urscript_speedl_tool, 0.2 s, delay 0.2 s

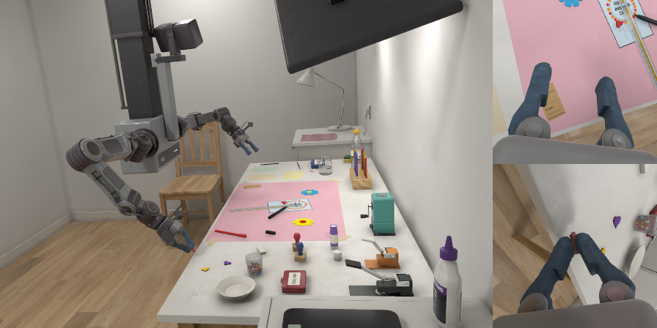R -243 578 1244, 70 70 -12, 70 -71 -12, 2. L -9 417 1932, 58 71 -40, -57 0 -82, 50. Base. Camera 612, -2 24 97, 100 9 0

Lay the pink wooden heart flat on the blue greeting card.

speedl(in_tool([0.170, 0.105, 0.090, 0.01, 0.10, -0.10]), a=5) # right
rq_move(255) # right
speedl(in_tool([0.000, 0.000, 0.000, 0.00, 0.00, 0.00]), a=5) # left
rq_move(80) # left
set_base([0.000, 0.000, 0.00])
